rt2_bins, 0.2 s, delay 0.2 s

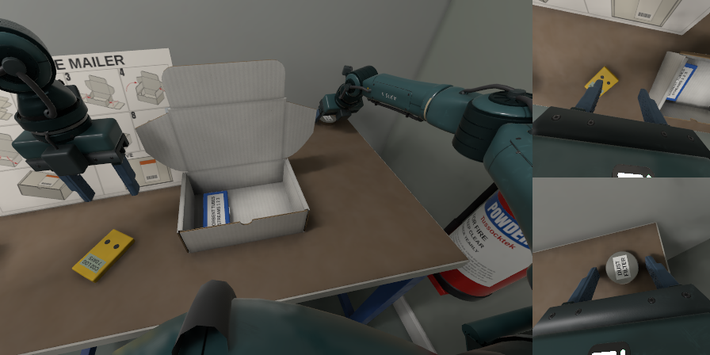R 732 -356 818, 59 0 -81, -1 -100 0, 82. L 413 193 922, 0 0 -100, -1 -100 0, 63. Base. Head -11 45. Camera 109 -16 1205, 70 -14 -70, -20 -98 0

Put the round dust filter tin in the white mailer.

0 128 128 128 128 128 128 159 128 128 128 128 128 128 109 128 128 128 128 128
